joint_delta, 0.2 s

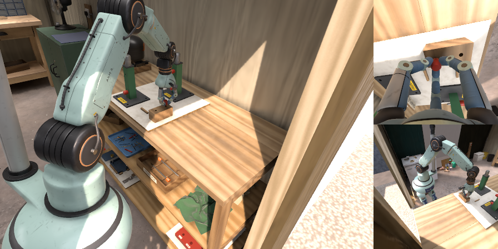R joints -14 32 88 -3 52 -110, 525 131 90, 0 0 -100, -58 82 0, 15, tips 0 -15 146, 14 8 146, -13 8 146. Torso joints 273. Base. Camera -240 -460 630, 70 43 -57, 55 -84 5

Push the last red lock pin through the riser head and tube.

R499489495500517500501t500523486i470483477m530483477
